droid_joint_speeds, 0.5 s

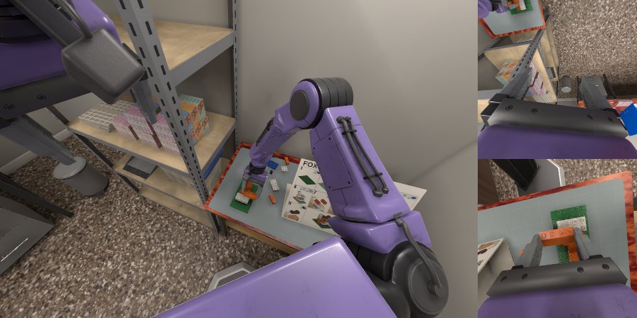R joints 120 5 3 99 27 -46 41, 425 -194 88, -29 26 -92, 69 72 -1, 62. L joints 161 27 78 98 87 135 -135, 328 79 621, 26 14 -96, -45 89 1, 94. Torso joints 826. Base. Camera 122 -25 756, 59 -21 -78, -34 -94 0

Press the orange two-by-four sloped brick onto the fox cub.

[-0.20, -0.03, 0.02, -0.24, 0.01, -0.04, 0.04, 0.44, 0.00, 0.01, 0.00, 0.00, 0.00, 0.00, 0.00, 0.00, 0.000, 0.000, 0.000, 0.000]
